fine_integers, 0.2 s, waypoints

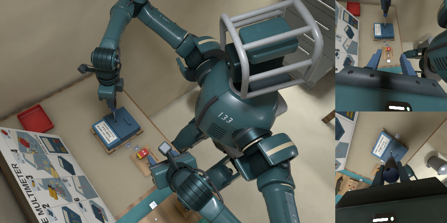R 408 -192 219, 0 1 -100, -47 -88 -1, 33. L 347 91 297, 1 -71 -71, -100 0 -1, 52. Base. Camera 496 311 970, -29 -44 -85, -91 41 10
40793,-19156,21884,-30372,7627,112,3289,34709,9130,29685,17629,-17623,7352,5159,0,0,0

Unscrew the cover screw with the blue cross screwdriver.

40800,-19157,21884,-27462,15128,240,35,34693,9130,29681,17630,-17620,7350,5158,-12,2,0
